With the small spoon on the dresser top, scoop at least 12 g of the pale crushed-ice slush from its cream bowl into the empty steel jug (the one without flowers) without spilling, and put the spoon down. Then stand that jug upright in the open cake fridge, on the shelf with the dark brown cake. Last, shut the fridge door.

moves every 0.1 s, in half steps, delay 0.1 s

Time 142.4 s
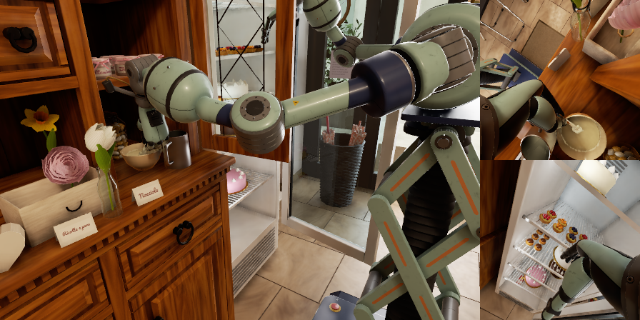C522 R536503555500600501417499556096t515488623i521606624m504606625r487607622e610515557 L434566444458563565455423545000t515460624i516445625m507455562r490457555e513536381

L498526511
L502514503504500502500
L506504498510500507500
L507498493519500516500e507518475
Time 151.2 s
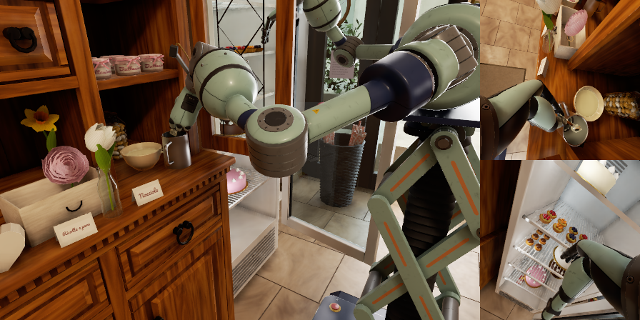C522 R536503555500600501417499556096t515488623i521606624m504606625r487607622e610515556 L456552448465552578528427562000t515460624i516445625m507455562r490457555e519538359

L503506493526484481500
L505508494525484480500
L505506494525484480500
L503504493525482480500
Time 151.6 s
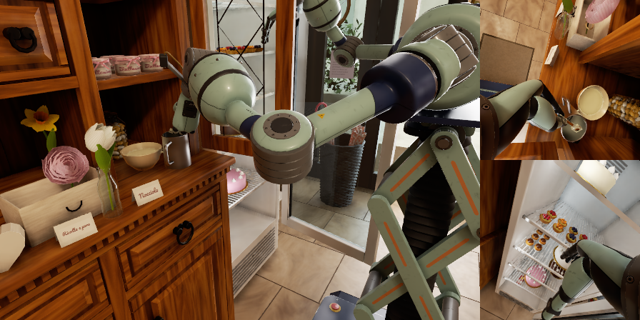C522 R536503555500600501417499556096t515488623i521606624m504606625r487607622e610515556 L456553447462542582509413549000t515460624i516445625m507455562r490457555e521539356

L493504493525482480500
L480504492524482478500t500487495
L460504489521482478500
L444504486517482478500
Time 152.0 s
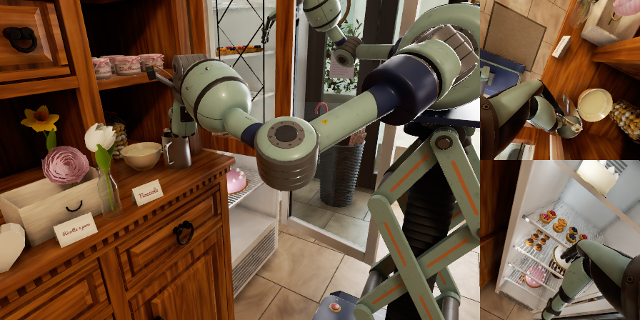C522 R536503555500600501417499556096t515488623i521606624m504606625r487607622e610515556 L452554446457534584488406532000t515460624i516445625m507455562r490457555e522542355

L442504485505482479500
L452504485492484479500
L462504485482488478500
L471506487476490480500
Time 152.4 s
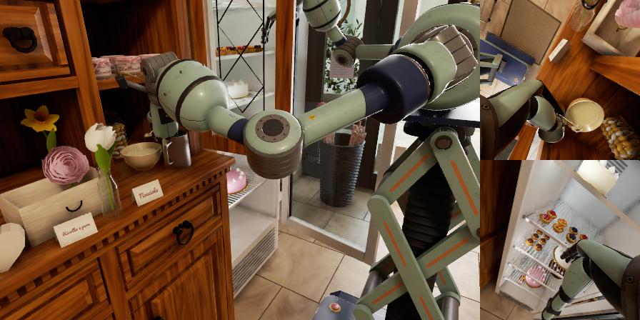C522 R536503555500600501417499556096t515488623i521606624m504606625r487607622e610515556 L440556443453541578469409529000t514460624i516445625m507455562r490457555e518541364

L479522495473492483500
L486538505475496486500
L491544511482498488500
L492544516488498494500t503487495
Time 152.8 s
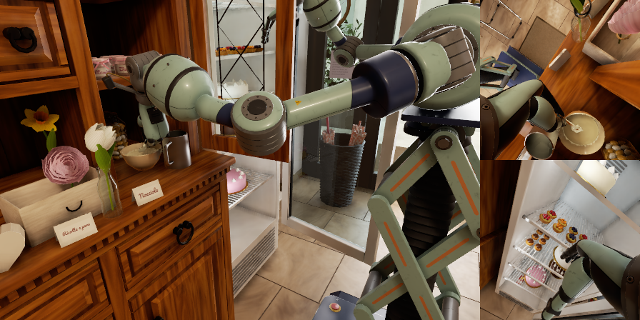C522 R536503555500600501417499556096t515488623i521606624m504606625r487607622e610515556 L435563443457560567456421543000t514460624i516445625m507455562r490457555e513536377

L494536516493498497500
L498526511
L502514503504500502500
L506504498510500507500
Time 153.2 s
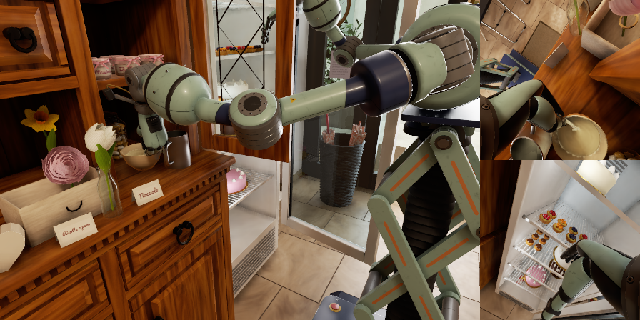C522 R536503555500600501417499556096t515488623i521606624m504606625r487607622e610515556 L432571446458564564454424546000t515460624i516445625m507455562r490457555e512535385

L507498493519500516500
L509498491527500520500e514528461
L511500492530500521500
L509498491531500522500
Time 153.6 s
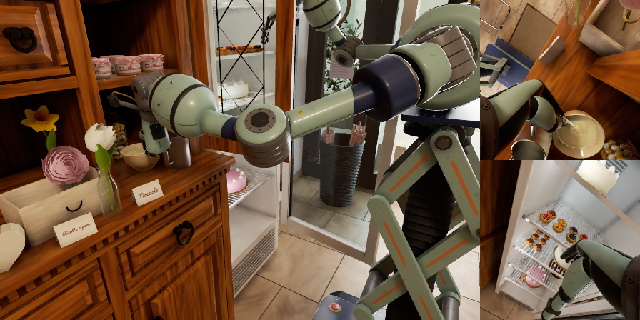C522 R536503555500600501417499556096t515488623i521606624m504606625r487607622e610515556 L433570446452548573464413534000t515460624i516445625m507455562r490457555e515541376

L509494491531500522500
L510488490530500521500
L511482487527500517500
L511482487522500514500
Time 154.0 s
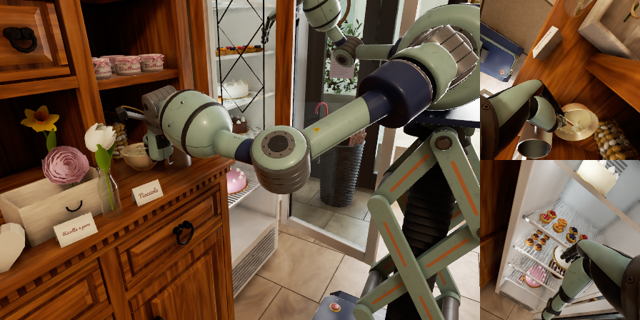C522 R536503555500600501417499556096t515488623i521606624m504606625r487607622e610515556 L434568445446523581478403513000t515460624i516445625m507455562r490457555e521548363

L509484491513500508500
L504488495
L503488498
L503488498
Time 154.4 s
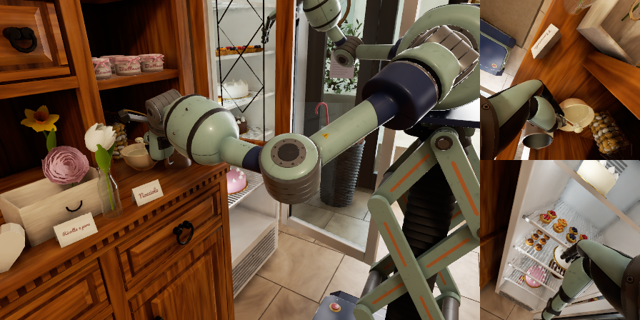C522 R536503555500600501417499556096t515488623i521606624m504606625r487607622e610515556 L435565443445514582483402506000t515460624i516445625m507455562r490457555e524550358

L507490495503500500500
L509492496505500504500
L515494497510500507500
L518498497515500511500
